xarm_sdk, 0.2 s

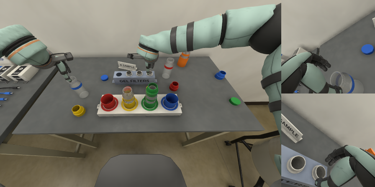R 591 -49 95, 0 0 -100, 94 -34 0, 44, tips 13 11 104, 18 68 105, 4 68 105. L 485 323 150, 0 0 -100, -87 -50 0, 51, tips 13 -8 105, 18 -71 106, 4 -71 105. Base. Head 0 43. Camera 174 1 441, 59 0 -81, 0 -100 0
right.set_servo_cartesian([590.8, -49.2, 94.6, -179.8, 0.0, 69.9])
right.set_gripper_position(461)
right.move_thumb(12.7, 11.4, 104.4)
right.move_index(18.0, 67.6, 105.1)
right.move_middle(3.8, 67.7, 105.3)
left.set_servo_cartesian([485.1, 322.8, 150.0, 179.8, 0.0, -60.0])
left.set_gripper_position(533)
left.move_thumb(12.6, -7.7, 104.6)
left.move_index(17.9, -70.8, 105.6)
left.move_middle(3.6, -70.9, 105.2)
base.move(0.0, 0.0, 0.0)
head.move(0.0, 43.0)

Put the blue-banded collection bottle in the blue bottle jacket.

right.set_servo_cartesian([591.9, -49.2, 85.1, -179.8, 0.0, 69.9])
right.set_gripper_position(464)
right.move_thumb(12.8, 11.2, 104.4)
right.move_index(18.0, 67.8, 105.1)
right.move_middle(3.8, 67.1, 105.3)
left.set_gripper_position(530)
left.move_thumb(12.8, -8.2, 104.5)
left.move_index(17.8, -70.9, 105.5)
left.move_middle(3.6, -71.1, 105.3)
base.move(-0.2, 0.1, 0.0)
